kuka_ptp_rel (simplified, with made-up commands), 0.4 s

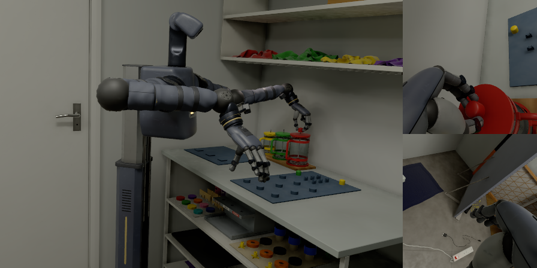R joints 68 101 -68 133 -121 72 -111, 399 -441 240, 0 0 -100, 87 -50 0, 96, tips 15 -12 123, 21 106 124, 4 106 125, -13 107 122, -28 104 102. L joints 60 61 -26 40 81 -78 -53, 567 641 208, 0 1 -100, -94 33 0, 20, tips 16 -29 125, 24 -65 125, 6 -63 125, -10 -43 56, -22 -42 50. Torso joints 722. Base. Camera 496 -1617 565, -20 96 -19, 98 21 5

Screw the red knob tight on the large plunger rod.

R: PTP_REL {A1 -0.02, A2 0.07, A3 -0.05, A4 -0.01, A5 -0.01, A6 -0.11, A7 -0.02}
L: PTP_REL {A1 -11.65, A2 6.18, A3 0.76, A4 18.29, A5 -6.38, A6 10.58, A7 33.81}
L: GRIP(28.5)
L: SET_thumb({thumb_x 0.3, thumb_y 5.5, thumb_z 0.4})
L: SET_index({index_x 0.3, index_y -4.7, index_z 0.3})
L: SET_middle({middle_x -0.1, middle_y -4.6, middle_z 0.3})
